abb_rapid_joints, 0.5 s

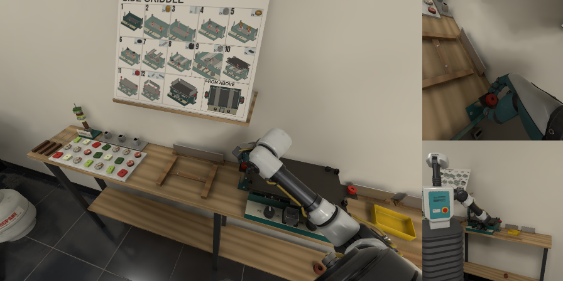R joints 0 45 120 29 -80 33, 438 -390 118, -1 2 -100, 98 -22 -1, 36, tips 15 22 124, 24 73 125, 6 73 125, -10 41 65, -22 39 59. Torso joints 391. Base. Head -28 40. Camera 73 -45 662, 67 -36 -65, -47 -88 0
MoveAbsJ [0.5,45.0,120.4,29.5,-80.0,33.4], vmax, fine, tool0;
g_MoveTo 35.8;
Set_thumb [15.0,21.8,124.1];
Set_index [23.8,72.6,125.4];
Set_middle [6.4,72.6,125.2];
Set_ring [-10.3,41.1,64.5];
Set_little [-21.5,39.2,58.9];
Set_torso [390.8];
Set_base [0.0,0.0,0.0];
Set_head [-27.9,39.9];

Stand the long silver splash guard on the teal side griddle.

MoveAbsJ [5.7,30.8,121.4,12.8,-84.4,29.1], vmax, fine, tool0;
g_MoveTo 34.7;
Set_thumb [14.3,22.4,123.9];
Set_index [23.8,71.5,125.4];
Set_middle [6.4,71.5,125.2];
Set_ring [-10.3,40.0,65.6];
Set_little [-20.8,39.4,59.5];
